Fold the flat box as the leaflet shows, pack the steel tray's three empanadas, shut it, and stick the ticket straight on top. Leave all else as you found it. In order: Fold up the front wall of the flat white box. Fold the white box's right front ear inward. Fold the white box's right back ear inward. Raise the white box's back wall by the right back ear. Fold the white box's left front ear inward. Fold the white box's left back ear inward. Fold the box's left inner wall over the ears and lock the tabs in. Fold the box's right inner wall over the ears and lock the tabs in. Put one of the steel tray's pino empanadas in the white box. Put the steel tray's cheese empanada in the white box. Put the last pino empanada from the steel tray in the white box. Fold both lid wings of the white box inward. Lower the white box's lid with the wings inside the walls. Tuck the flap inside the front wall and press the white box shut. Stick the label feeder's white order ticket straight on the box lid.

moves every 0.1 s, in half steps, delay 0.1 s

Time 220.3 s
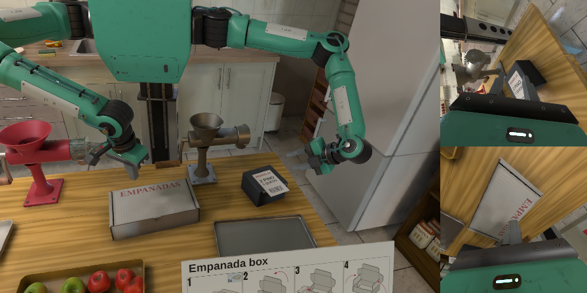C535 R447637404508599515410500544000e359546411 L570641438437561548548579463040e598560493

R504498498500496500500 B498507490
R506500497500494500500 B497508488
R508500495500494500500 B496509486
R506498495500494500500 B495510484
R505498493498494500500 B495511482
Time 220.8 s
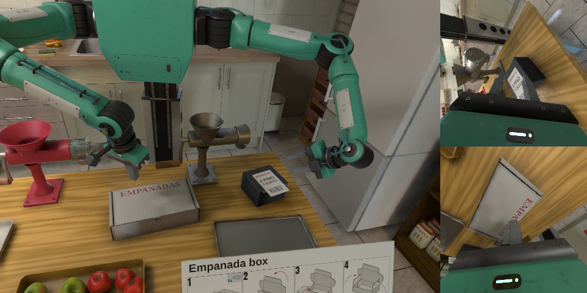C535 R448637404508598516410500544000e360547415 L570641434439561551547579461040e600560489

R507498493498492500500 B495512481
R509498491500492500500 B495513479
R511498491500490500500 B494514478
R511498493500490500500 B494515477
R509498493500490500500 B494515477
